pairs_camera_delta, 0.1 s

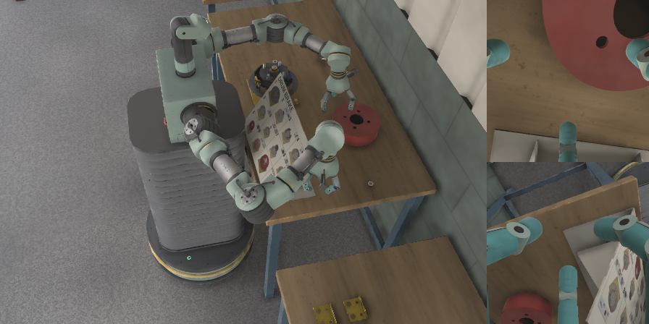R 242 72 1512, 0 61 79, -79 -49 38, 50, tips 0 -33 147, 29 16 147, -29 17 147. L 384 -242 1953, 11 65 75, 87 30 -39, 104, tips 0 60 147, 52 -30 147, -52 -30 147. Base. Camera 1518, 0 -61 -80

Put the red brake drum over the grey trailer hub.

R: position x=+0 y=+0 z=+0 rotation rx=+0.0 ry=+0.0 rz=+0.0 grip=+1 thumb thumb_x=+0 thumb_y=+0 thumb_z=+0 index index_x=+0 index_y=+0 index_z=+0 middle middle_x=+1 middle_y=+0 middle_z=+0 | L: position x=+20 y=+19 z=-4 rotation rx=+0.0 ry=-4.6 rz=-7.8 grip=+1 thumb thumb_x=+0 thumb_y=+0 thumb_z=+0 index index_x=+0 index_y=+0 index_z=+0 middle middle_x=+0 middle_y=-1 middle_z=+0 | base forward=+0 left=+0 turn_left=+0.0
